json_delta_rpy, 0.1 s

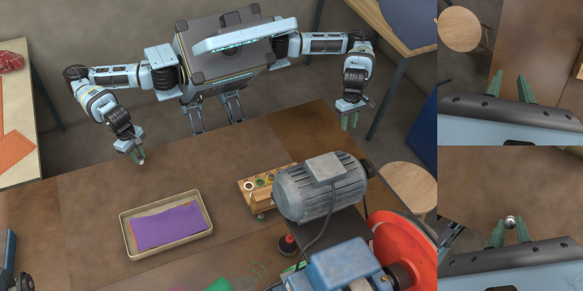R 320 -438 69, 20 15 -97, 59 -80 0, 23. L 511 360 113, 26 0 -96, 0 -100 0, 32. Base. Camera 1249 -464 1239, -58 22 -78, 37 93 -1

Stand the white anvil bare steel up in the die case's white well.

{"right": {"position": {"x": 11.9, "y": 16.9, "z": 1.3}, "rotation": {"roll": -0.1, "pitch": 0.2, "yaw": -2.2}, "grip": 0.00}}
